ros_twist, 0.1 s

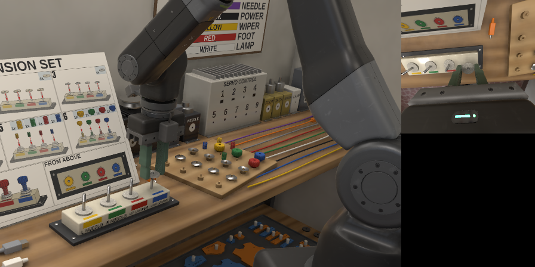R 425 254 76, 0 0 -100, 53 -85 0, 29. Base. Camera -448 431 492, 90 -28 -34, -25 -96 11

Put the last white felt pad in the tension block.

twist: {linear: {x: 0.002, y: -0.001, z: -0.026}, angular: {x: 0.00, y: 0.00, z: 0.00}}
gripper: {position: 0.016}
cmd_vel: {linear: {x: 0.000, y: 0.000}, angular: {z: 0.00}}
